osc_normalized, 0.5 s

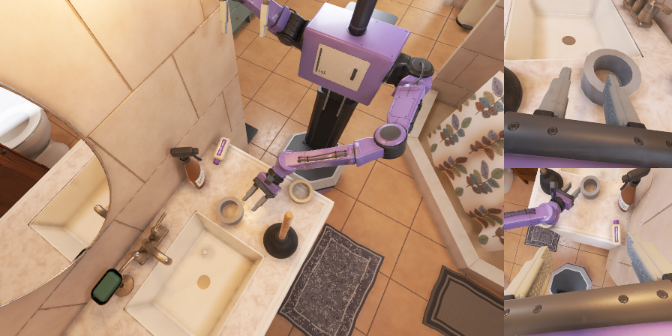R 423 -221 1490, 52 20 -83, 39 -92 2, 94. L 723 -35 1035, 86 -25 -44, -27 -96 0, 43. Camera 914 154 1958, -31 -26 -91, -54 84 -5

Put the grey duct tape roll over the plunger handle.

[0.000, 0.000, 0.000, 0.000, 0.000, 0.000, -1.00, 0.222, -0.094, -0.055, 0.000, 0.000, 0.000, 0.09]
